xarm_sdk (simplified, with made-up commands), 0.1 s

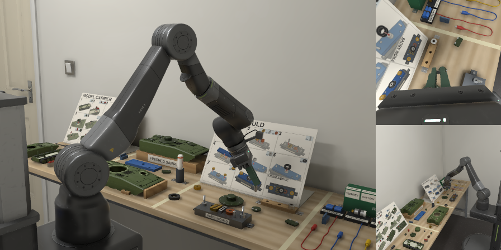R 635 -194 107, 26 -44 -86, -86 -50 0, 9. Base. Camera -489 -840 593, 74 64 -22, 66 -75 2
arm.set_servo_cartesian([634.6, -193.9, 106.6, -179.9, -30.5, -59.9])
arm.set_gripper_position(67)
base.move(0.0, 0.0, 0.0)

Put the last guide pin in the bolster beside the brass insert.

arm.set_servo_cartesian([593.9, -160.2, 110.8, -180.2, -30.0, -58.3])
arm.set_gripper_position(0)
base.move(0.0, 0.2, 0.0)
